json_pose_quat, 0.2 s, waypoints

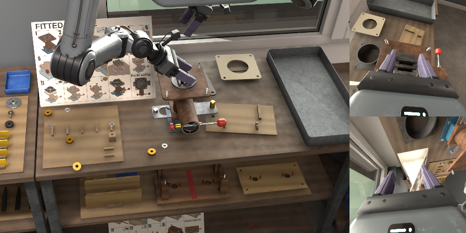R 412 -59 1027, 1 50 -86, -100 1 0, 70. L 168 -22 1006, -1 -77 -63, -100 1 0, 57. Base. Camera -1114 289 2075, 71 -15 -69, -17 -98 4
{"right": {"position": [0.412, -0.059, 1.027], "rotation": [0.186, -0.679, 0.686, 0.182], "gripper": 0.070}, "left": {"position": [0.168, -0.022, 1.006], "rotation": [0.306, 0.636, -0.642, 0.299], "gripper": 0.057}, "base": [0.000, 0.000, 0.000]}

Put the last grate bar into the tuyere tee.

{"left": {"position": [0.169, -0.022, 1.003], "rotation": [0.305, 0.636, -0.643, 0.299], "gripper": 0.047}}
